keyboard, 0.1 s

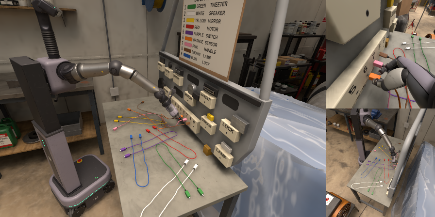R 125 561 930, 53 75 40, 33 25 -91, 2, tips 11 29 104, 13 50 106, 5 38 53, -9 36 47. Base. Camera 673, 1 48 88, 100 -3 0

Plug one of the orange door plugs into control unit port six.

> d2 w2 x1 thumb 0 -2 1 index -1 1 0
